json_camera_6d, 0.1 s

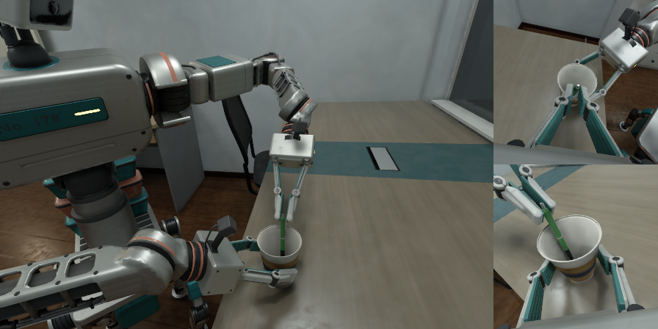R 62 202 523, 81 20 55, 45 38 -81, 76. L 81 105 531, -18 92 -34, -95 -8 29, 11. Camera 485, -8 -88 -46
{"right": {"position": [0.062, 0.202, 0.523], "rotation": [0.373, -0.902, -0.218, 0.453, 0.382, -0.806], "gripper": 0.076}, "left": {"position": [0.081, 0.105, 0.531], "rotation": [-0.237, -0.378, -0.895, -0.954, -0.081, 0.287], "gripper": 0.011}}

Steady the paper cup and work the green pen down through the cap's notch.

{"right": {"position": [0.062, 0.202, 0.523], "rotation": [0.374, -0.902, -0.218, 0.452, 0.382, -0.806], "gripper": 0.073}, "left": {"position": [0.082, 0.111, 0.534], "rotation": [-0.237, -0.377, -0.895, -0.955, -0.081, 0.287], "gripper": 0.000}}
